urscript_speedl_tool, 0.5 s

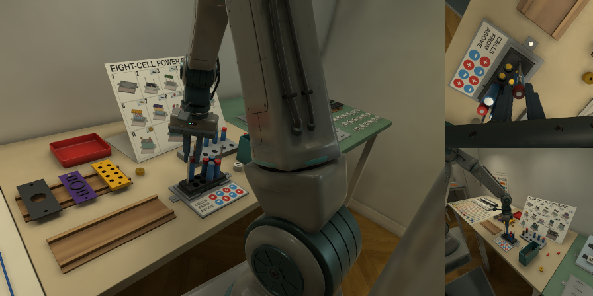R -34 381 629, 0 100 0, -99 0 12, 17. Camera 1282, 6 48 88, 99 -12 0

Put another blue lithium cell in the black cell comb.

speedl(in_tool([0.000, 0.000, 0.038, 0.00, 0.00, 0.00]), a=5)
rq_move(255)
